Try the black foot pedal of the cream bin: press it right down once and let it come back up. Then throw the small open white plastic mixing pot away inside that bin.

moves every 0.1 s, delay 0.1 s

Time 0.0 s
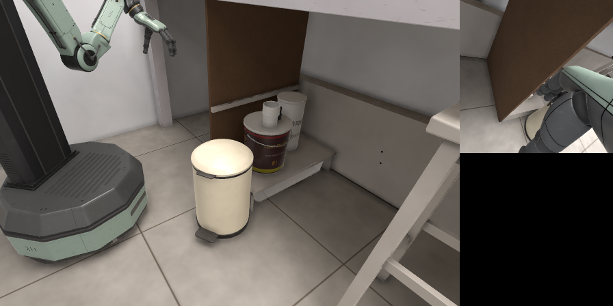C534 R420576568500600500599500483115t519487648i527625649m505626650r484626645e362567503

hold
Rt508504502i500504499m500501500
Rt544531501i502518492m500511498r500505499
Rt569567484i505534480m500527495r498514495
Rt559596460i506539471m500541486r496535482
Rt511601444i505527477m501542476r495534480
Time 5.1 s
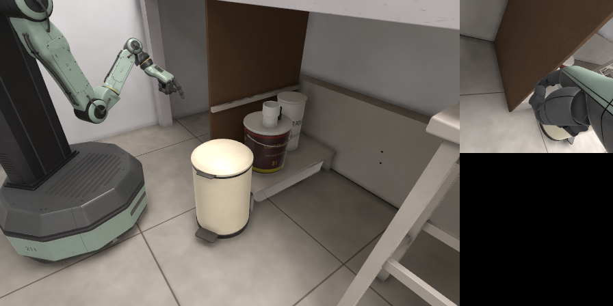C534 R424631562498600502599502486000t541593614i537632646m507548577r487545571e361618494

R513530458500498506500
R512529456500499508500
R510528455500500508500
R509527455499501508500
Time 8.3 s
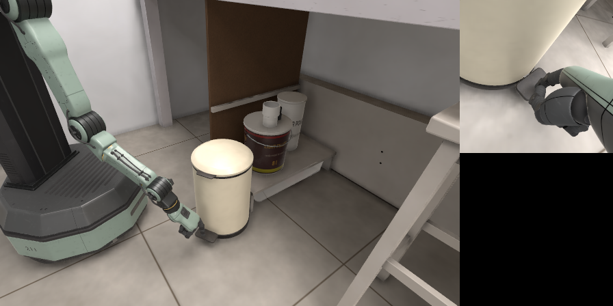C534 R456725433475596510595526485000t541593614i537632645m507548577r487545571e374617460

R498520502i499502499
R497523503i499502499
R496523503i499504498
R496518503i499505498
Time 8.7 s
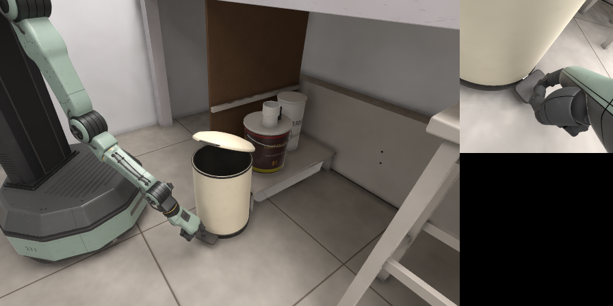C534 R457729433480598509597521485000t541593614i537627647m507548577r487545571e377616458

Ri500507497
Ri499507497
hold
Ri500504499
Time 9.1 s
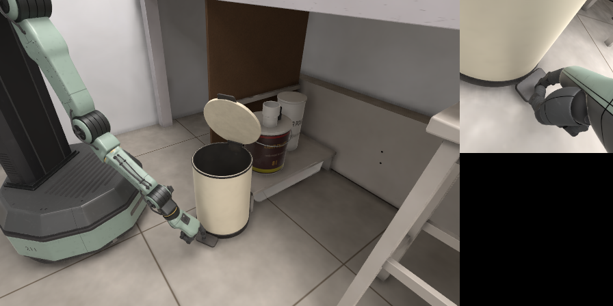C534 R456733433479597510596522485000t541593614i537630645m507548577r487545571e379616457

R499502501
R499495501
R499487500i500504499
R500480500
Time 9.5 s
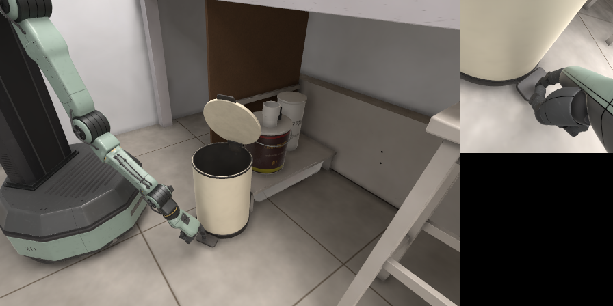C534 R456732434477597510596524485000t541593614i537634644m507548577r487545571e379616458

R500478500i500501500
R499474498
R499469496i500497501
R498462493504499500500i500496501
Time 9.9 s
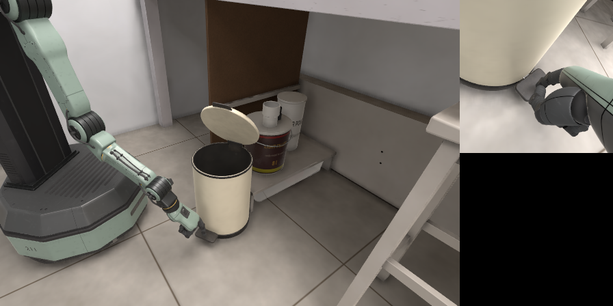C534 R456722433476597509596525485000t541593614i537636644m507548577r487545571e372618461

R497456489508499498500
R498459488513499496500
R499466488516499494500
R499472488518499493500
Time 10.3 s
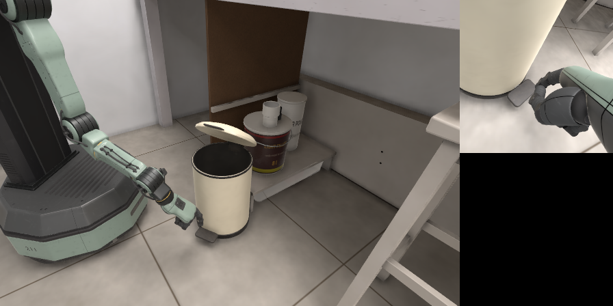C534 R455705429480596520597523488000t541593614i537632645m507548577r487545571e367619461

R499476489518498493500
R499478490517498493500
R498479491517499492500
R497480493517499492500
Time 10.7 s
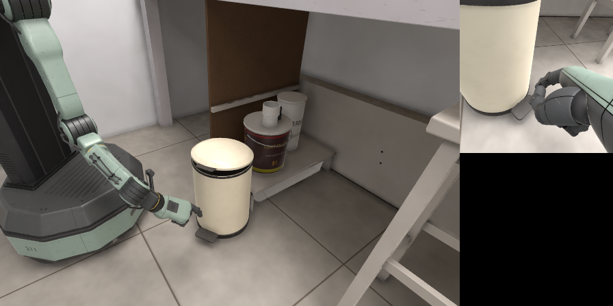C534 R455693426490590543599514495000t541593614i537632645m507548577r487545571e369618454

R498480494517498491500
R498479497517498491500
R500477501516499492500
R504476510514499493500
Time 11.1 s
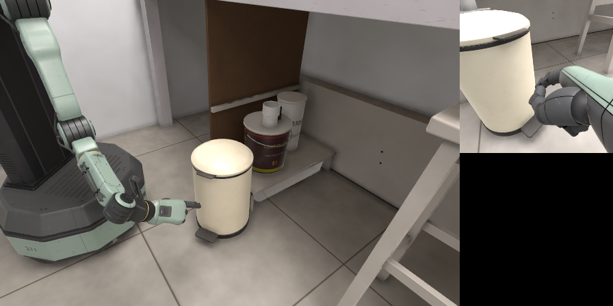C534 R454683424500576565600500500000t541593614i537632645m507548577r487545571e372615446

R508477517511499494500
R511480522506499496500
R511482522502500499500
R507481514
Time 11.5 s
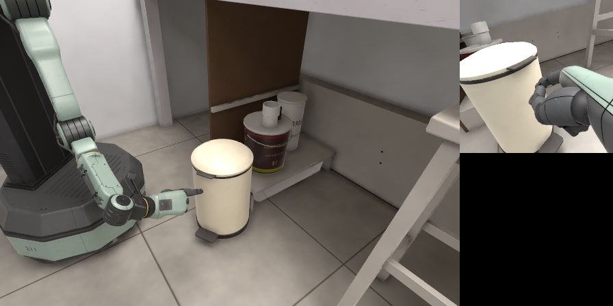C534 R457672431505565576600491501000t541593614i537632645m507548577r487545571e371615447

R502479506
R501476502501500499500
R501474502500500498500
R502469503499500497500
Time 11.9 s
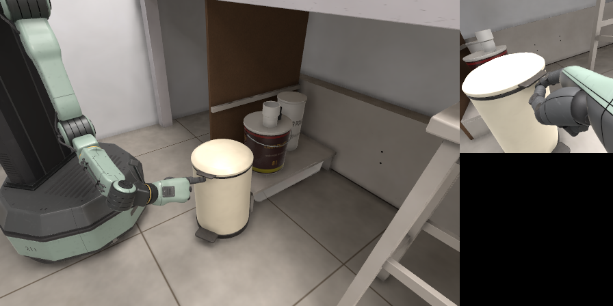C534 R459663435506565576600491500000t541593614i537631645m507548577r487545571e369617451

R503463506499501495500
R505459510498502494500
R507456513496502493500i502501500
R509456517495503492500
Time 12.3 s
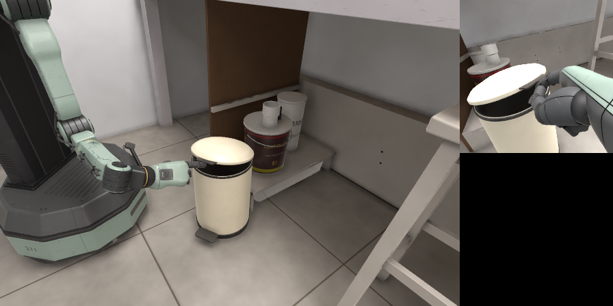C534 R461647438512567574599485498000t541593614i536631645m507548577r487545571e366618455

R510457521495503493500i502502499
R511460524495503493500
R513462526495504492500
R515465529495504493500
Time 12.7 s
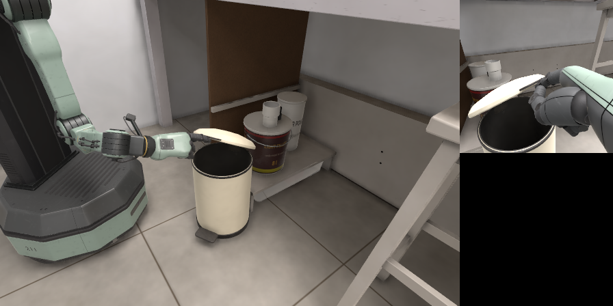C534 R466628446522571566596474495000t541593614i537632645m507548577r487545571e362620461

R516467532495503493500
R517471534495503493500
R518474536496504494500i501501500
R519477537496504494500
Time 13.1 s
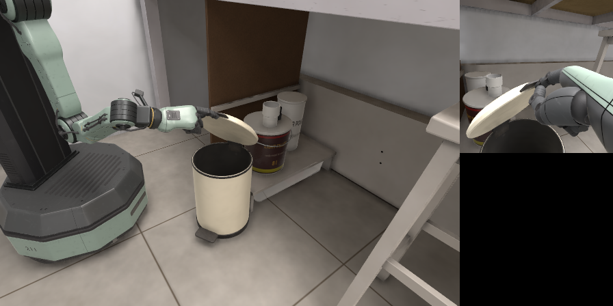C534 R473614460533574558593464493000t541593614i537632645m507548577r487545571e360620466

R520480538496503495500
R520484539498503496500
R520487539499503496500
R520491538499502498500
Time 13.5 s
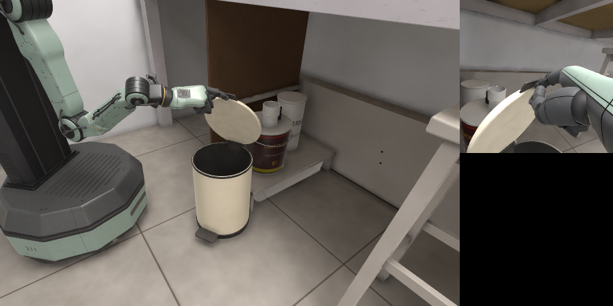C534 R482605477541575552590458490000t541593614i538632645m507548577r487545571e361620468

R519494536i500501500
R515497530
R510498522
R505499512i500501499
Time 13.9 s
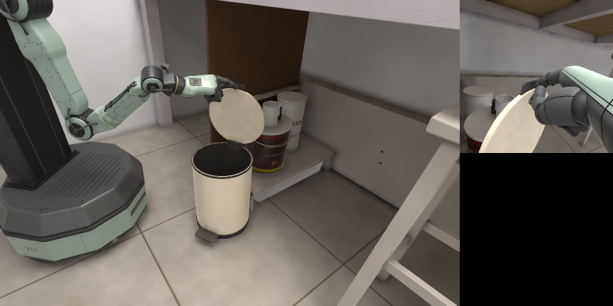C534 R490601493543575551589457489000t541593614i538633645m507548577r487545571e367620470

Ri499499500
hold
hold
Ri500499500
hold
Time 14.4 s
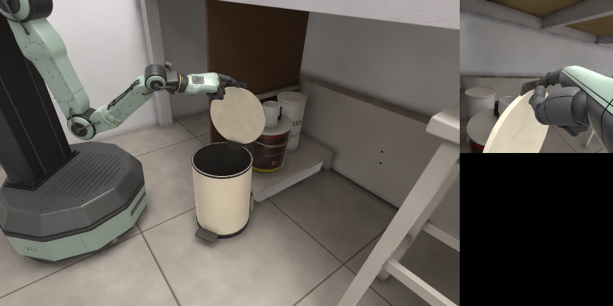C534 R491601496543575551589456489000t541593614i537632645m507548577r487545571e368619471

R498498495
R495495487500500499500
R499488486498500499500
R507480491495501498500
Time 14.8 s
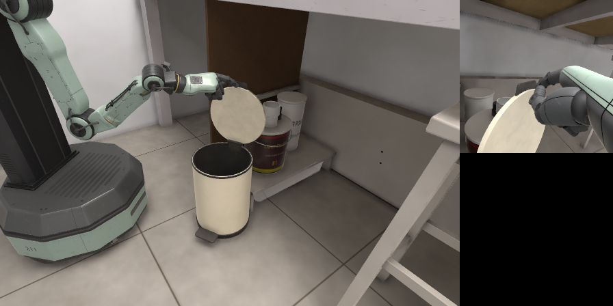C534 R490600492544574550589456489000t541593614i537631645m507548577r487545571e367619470

R518475503492501498500
R530475516490500499500
R537479525488500500500
R539486531487500501500
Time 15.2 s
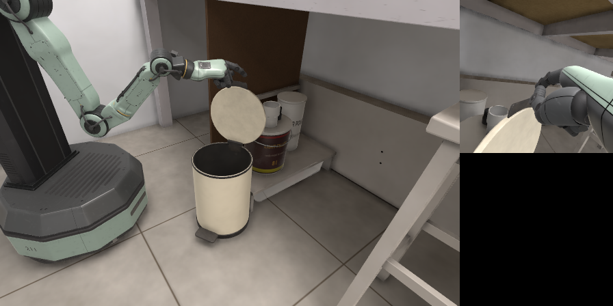C534 R501589495546579540588453494000t541593614i537632645m507548577r487545571e380616470

R539494535487500501500
R539501536488501501500
R538511535488502502500
R535520533488502502500
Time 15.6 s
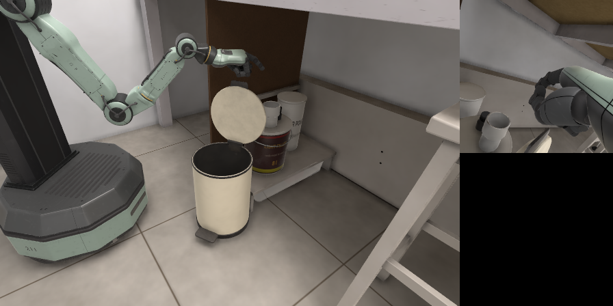C534 R518588510543587524589455502000t541593614i537632645m507548577r487545571e399608478

R532528531488501502500
R529534527489501502500
R522532522491501502500
R515525516493501501500
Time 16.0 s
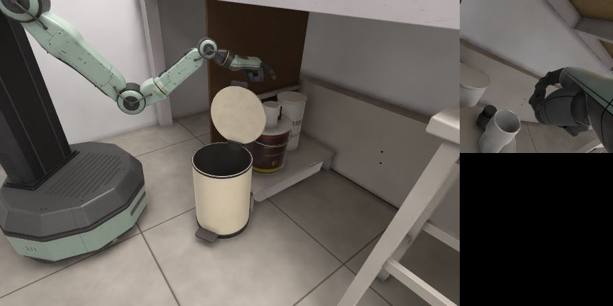C534 R531601522539592508591460508000t541593614i537632645m507548577r487545571e408601488

R509515508496501500500
hold
R500502500
hold
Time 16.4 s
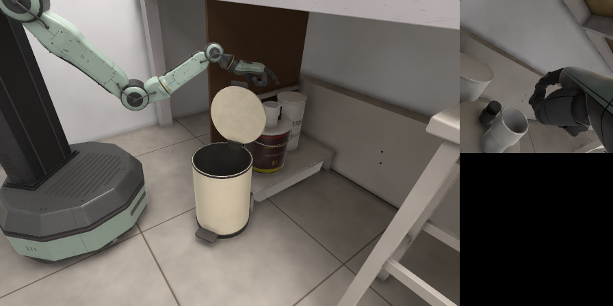C534 R535606525539592502592461509000t541593614i537632645m507548577r487545571e410599491

hold
Rt500498503m500500501
Rt498480520i497498502m500499517r500498507
Rt492448535i493496503m499515551r499500537
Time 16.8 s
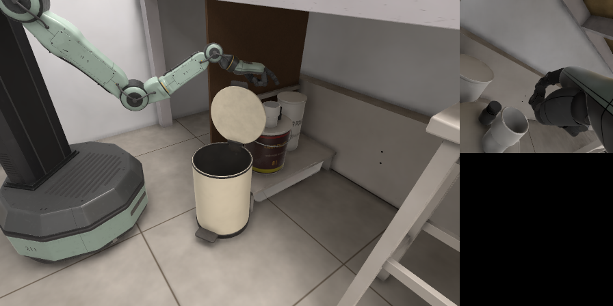C534 R535606525539592503592461509000t541591616i537632645m507548578r487545571e410599491

Rt484420532i492494504m499556567r498529566
Rt484426515i494495502m498567549r497572563
Rt486444499m499553519r498574535
Rt492471495m500527501
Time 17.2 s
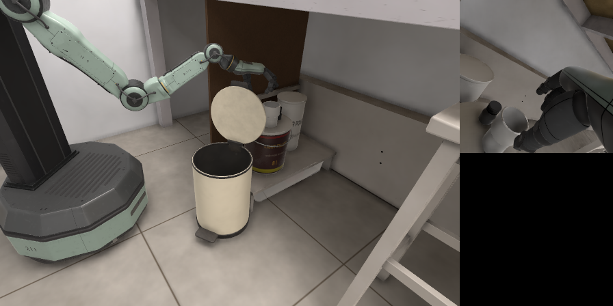C534 R535606525539592503592461509088t525508652i528625649m505605649r484592646e410599491

Rm500515500r500521498
hold
hold
R509505503499500503500t500501500i500496501m500497500r500499499
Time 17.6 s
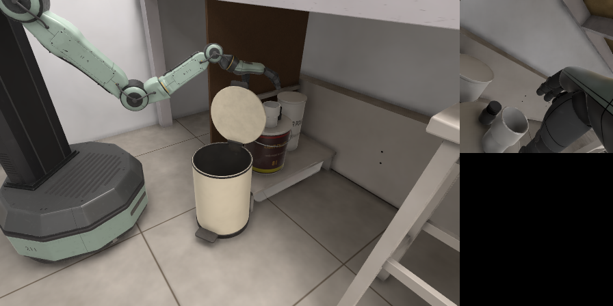C534 R535606525539592503592461509115t519488648i528625649m505625650r484625646e410599491

R518512507499500507500t500501500m501500500r500496500
R523515509499500510500t500509502i500492502m500496500
R523518508499500511500t500503501i500499501
R520521505499500511500
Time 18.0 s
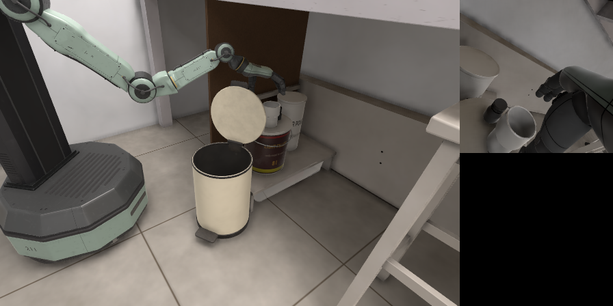C534 R542612528528596501596472510109t519492649i527619650m505622650r484622646e418592494

R516524503500500510500
R511524501500500507500
R507523500500501504500
R505521500500501502500
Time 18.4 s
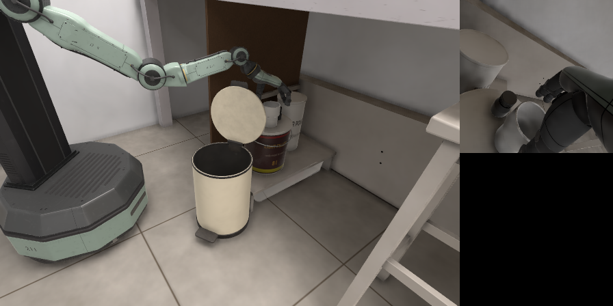C534 R548623529514599500599486510110t519492649i528621650m505621650r484622646e428580496

R503517500500500501500
R501510500
hold
hold
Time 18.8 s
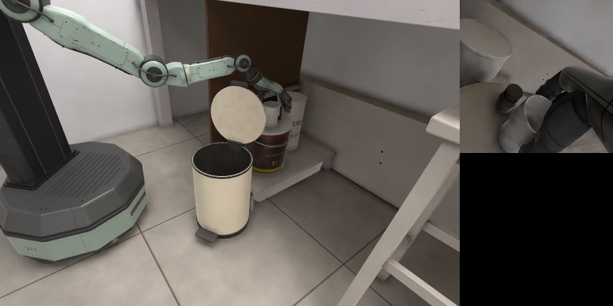C534 R549629529512599500599488510110t519492649i528621650m505621650r484622646e430577496

hold
Rt500501500i500501500m500498500r500499500
Rt500505500i500498500m500495500r500496500
R500500500i500497500m500495500r500496500
Rt500504500i500499499m500495500r500496500
Rt500504500i500503498m500495500r500496500
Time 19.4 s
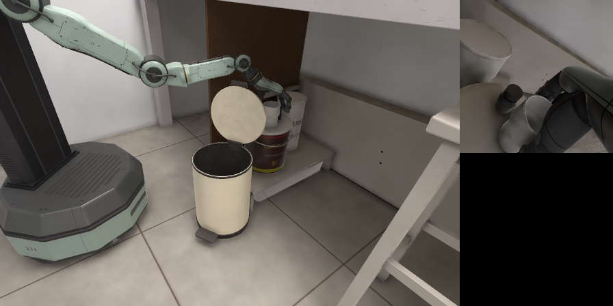C534 R549629529512599500599488510101t519496649i527615652m505616650r484618646e430578496

Rt500504500i500505498m500495500r500495500
Rt500504500i500510498m500495500r500495500
Rt500503500m500495500r500495500
Rt500503500i500507498m500495500r500495500
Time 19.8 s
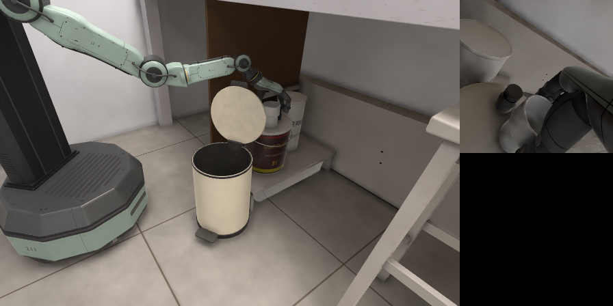C534 R549629529512599500599488510093t520501649i527616652m505610650r484613646e430578496

Rt500503500m500495500r500495500
Rt500503500m500495500r500495500
Rt500503500m500495500r500495500
Rt500503500m500495500r500495500
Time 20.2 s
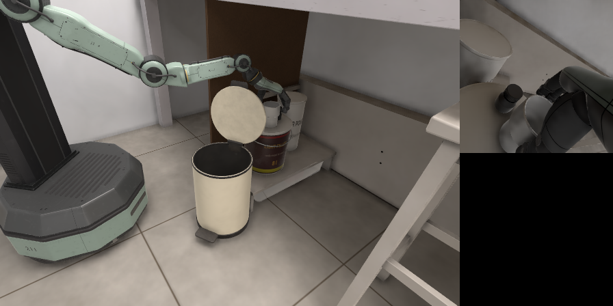C534 R549629529512599500599488510090t520504649i527624650m505604650r484606645e430578496

Rt500503500m500495500r500495500
Rt500503500m500495500r500495500
Rt500499500m500495500r500495500
Rt500502500i500498501m500499500r500506500
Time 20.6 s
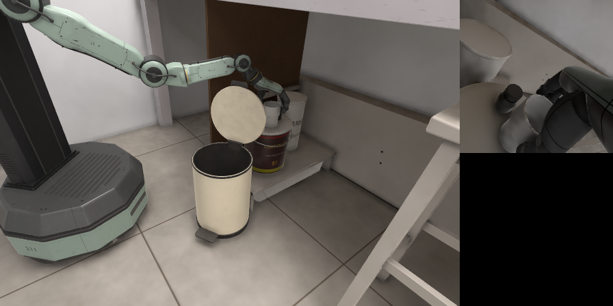C534 R549629529512599500599488510085t520507649i527623650m505598650r484600645e430578496

Rt500508500i500495501
Rt500514500i500493502m500498499
Rt500512500
R500499500t500510500i500495501m500492499r500499500
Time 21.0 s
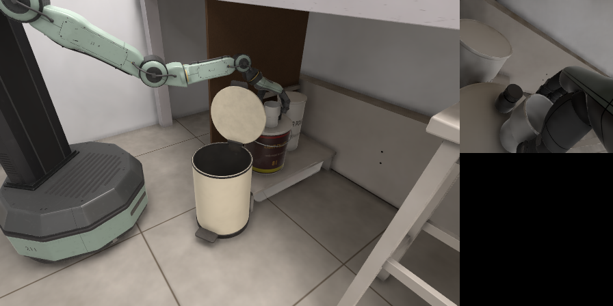C534 R549629529512599500599488510080t520510649i527618651m505600650r484605646e430578496

R499494500500500499500
R497487500500500498500
R496479500500500498500r500499500
R496475500500500497500m501491499
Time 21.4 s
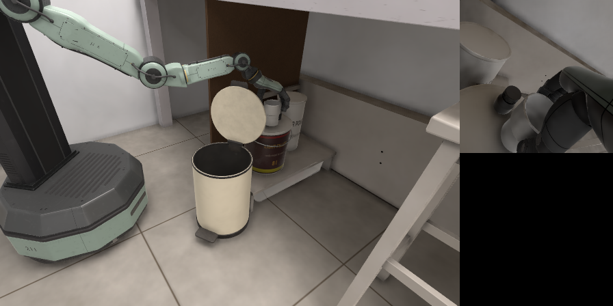C534 R548627529514599500599486510077t520511649i527613652m505600650r484605646e429579496

R496478500t499509500
R497485499500500499500
R499492499
R500497500
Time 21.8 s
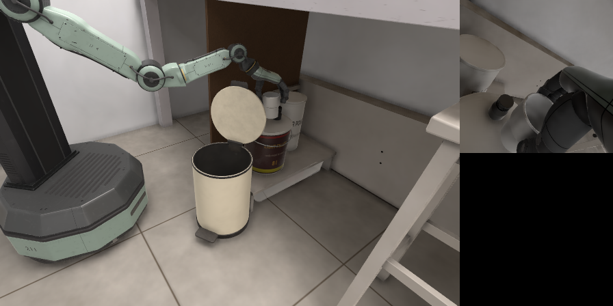C534 R547618529517598500598483510077t520511649i527613652m505600650r484604646e427582496

hold
hold
R503495489499499500500
R507490476
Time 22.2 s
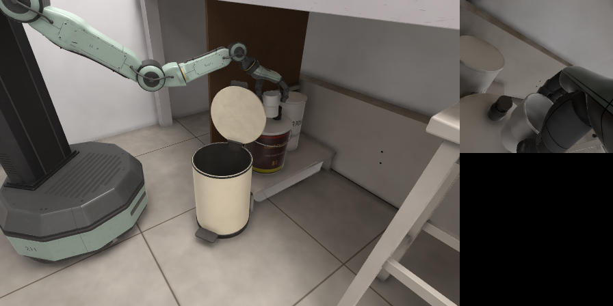C534 R547617529517598500598483510077t520511649i527613652m505600650r484604646e427582496

R510485464499499501500
R511482456498498502500
R511480452497498502500t498509499
R509480451497498502500
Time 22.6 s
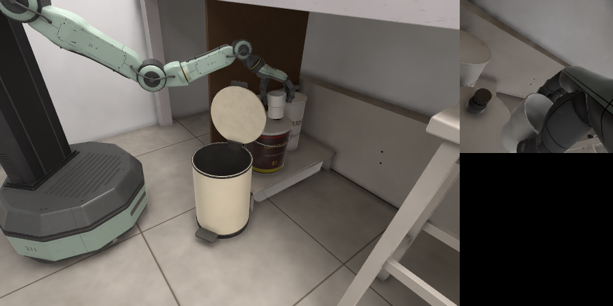C534 R551611514516599498598484512077t520511649i527613652m505600650r484604646e431579489

R505482450498498502500
R500484449498497503500
R492488449498497504500
R485490451498497505500
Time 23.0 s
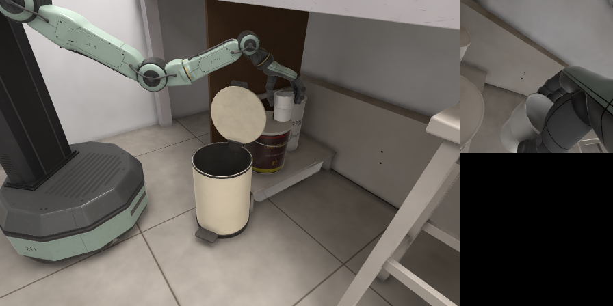C534 R553603492513599495598488517077t519511649i527613652m505600650r484604646e435575478

R474495457498496507500
R464500465499495510500
R456504476500495512500
R452506486500495512500
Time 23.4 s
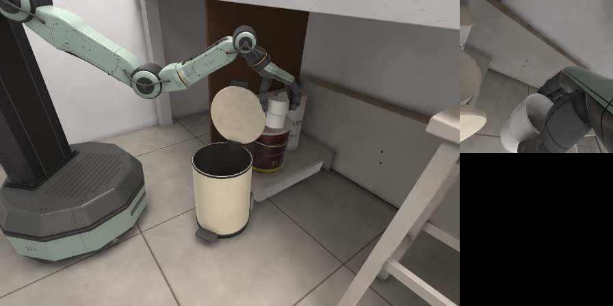C534 R542601472503600493597498523077t519511649i527613652m505600650r484604646e433579468

R450510495500495513500
R450514500501495513500
R451518504501494513500
R453522505501494513500
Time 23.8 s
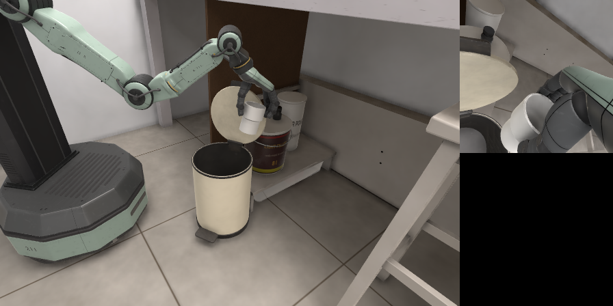C534 R519605468487599493594514531077t519511649i527613652m505600650r484604646e426587465

R457530506501495513500
R463538505501496512500
R472545504501497509500
R481549503501498507500
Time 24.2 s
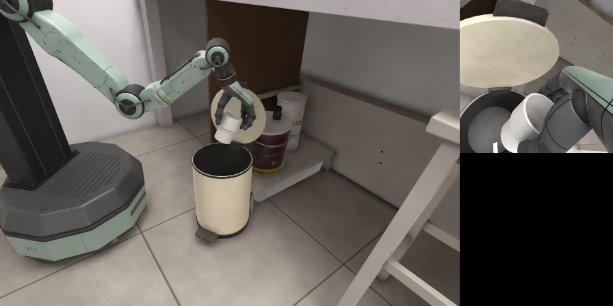C534 R500618470471595492587530538077t519511649i527613652m505600650r484604646e417596465

R488552503501498505500
R492553502501499503500
R496553501
R499554500500500500500
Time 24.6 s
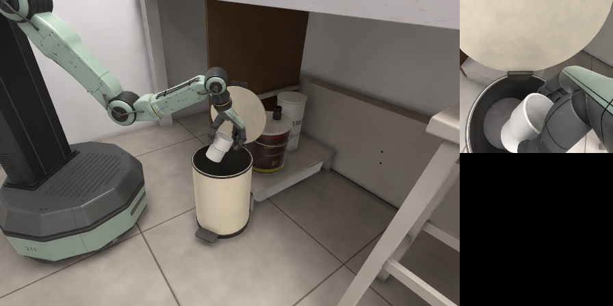C534 R493641471464593493584536541077t519511649i527613652m505600650r484604646e409602466

R500553500
R500551500
R500549500
R500547500t500510500i500499500r500499500
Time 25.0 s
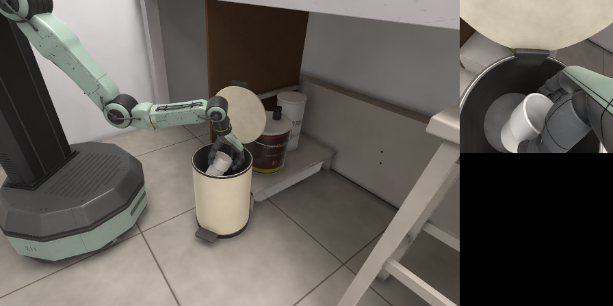C534 R493665471463592493583537542077t519511649i527613652m505600650r484604646e406604466

R501543500
R502540500
R502537500
R501535500
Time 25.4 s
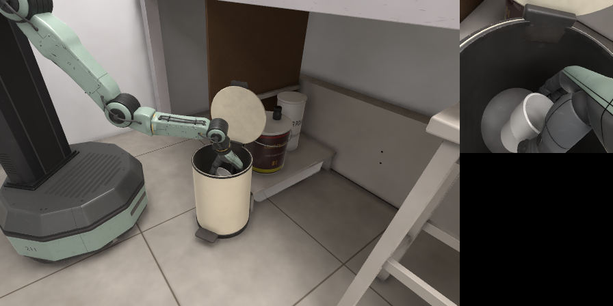C534 R493685471463592493583537542076t520511649i527612652m505600650r484603646e407603466

R501531500
R500524500
R500513500
hold
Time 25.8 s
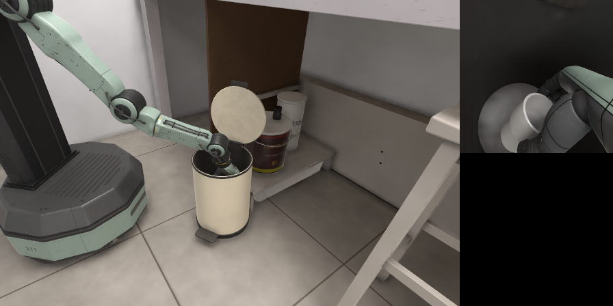C534 R493699471463593493583537542076t520511649i527612652m505600650r484603646e413599465

hold
hold
Rt500507500m500492499
Rt500502500m500497500
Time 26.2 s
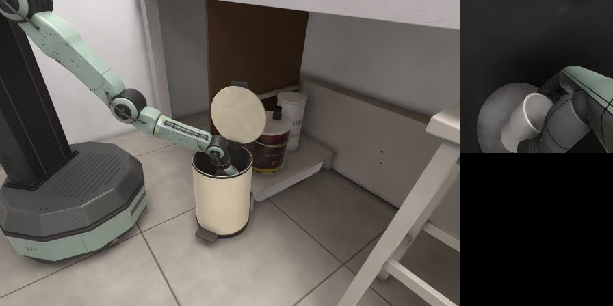C534 R493700471464593493584536541076t520511649i527612652m505600650r484603646e413599465

Rt500499500m500501500
Ri500501500r500501500
Rt500499500i500502500m500501500r500502500
Rt500496500i500505500m500504500r500505500
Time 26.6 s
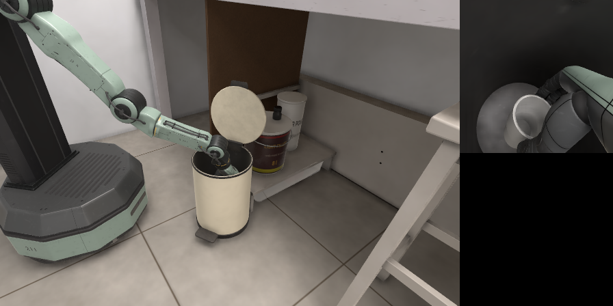C534 R493700471464593493584536541078t520510649i527613652m505601651r484603646e413599465

Rt500492500i500507499m500508500r500507500
Ri500506498m500509499
R500498500
R501489500
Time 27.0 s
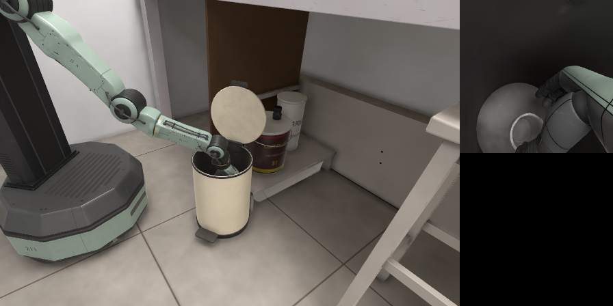C534 R493700471464593493584536541092t520503649i527620651m505608650r484610646e413599465

R502477500i500500499
R501468500i500499500
R499463500i500498500
R498458500
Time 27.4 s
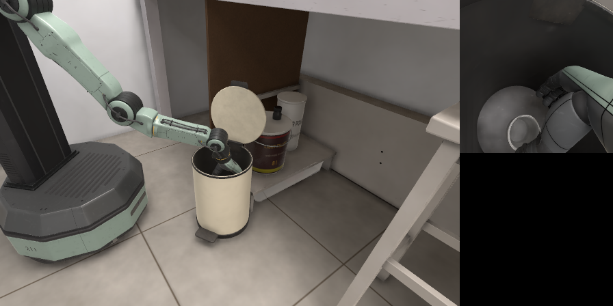C534 R493690471464593493584535541095t520502649i527621650m505611650r484611646e408603466

R499451500i500497500
R500447500
R500448500i500498500
R501447500i500498500
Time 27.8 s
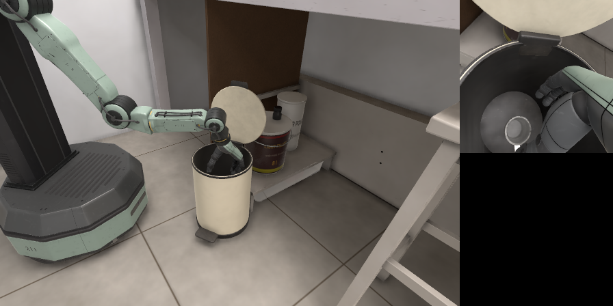C534 R493670471465593493584535541093t520502649i527617650m505611650r484611646e404606466

R501447500i500497500
R501447500i500497500
R501447500500500500500i500497500
R502446501501499498500
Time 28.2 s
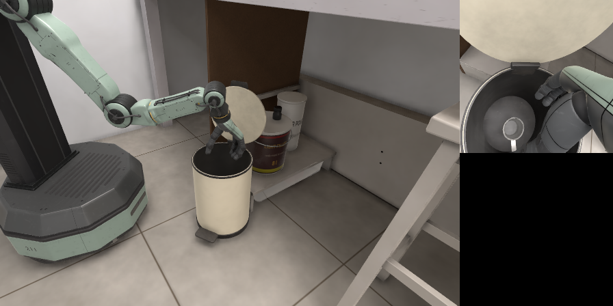C534 R493646471465593493584535541092t520502649i527614650m505611650r484611646e407604466

R502446502502499496500i500498500
R504446502503499493500i500498500
R506446503504498490500
R506448505505497487500
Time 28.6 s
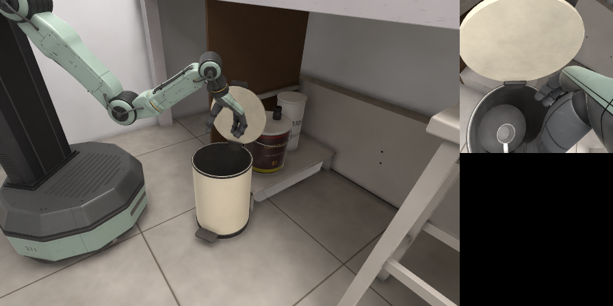C534 R494623472473596495586527543090t520502649i527611650m505611650r484611646e411601465

R505449506506496485500
R504451508507495485500
R503453511507494485500
R502457516507492486500
